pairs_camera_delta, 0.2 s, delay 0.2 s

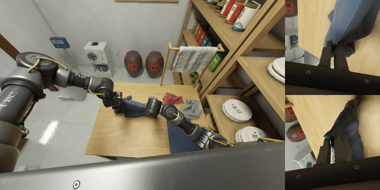R 62 76 732, 4 9 100, -6 99 -8, 9. L -155 43 756, 4 9 100, -6 99 -9, 8. Base. Head -6 54. Camera 1627, 0 -58 -81

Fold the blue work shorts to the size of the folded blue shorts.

R: position x=-3 y=+57 z=+12 rotation rx=-2.9 ry=-0.3 rz=+0.3 grip=-4 | L: position x=-3 y=+54 z=+13 rotation rx=-2.8 ry=+0.0 rz=+0.0 grip=-3 | base forward=+0 left=+0 turn_left=+0.0
